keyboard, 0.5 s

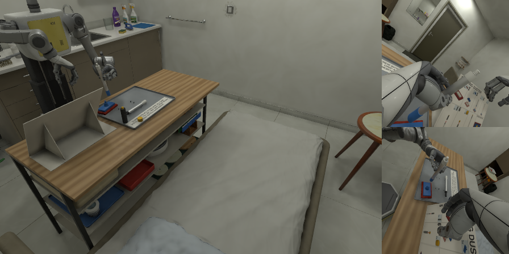R -668 506 1124, -22 97 -15, 80 26 54, 36, tips 14 25 134, 25 76 136, 6 77 136, -11 78 131. L -554 574 1346, -36 18 -92, -93 1 37, 15, tips 16 -35 133, 25 -67 135, 7 -66 135, -11 -46 60. Base. Camera 1630, 0 58 81, 100 0 0

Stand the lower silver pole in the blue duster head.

R> x1 L> a16 f18 w1 k8 q1 j4 x15 thumb -1 -1 0 index 0 1 0 middle 0 1 0
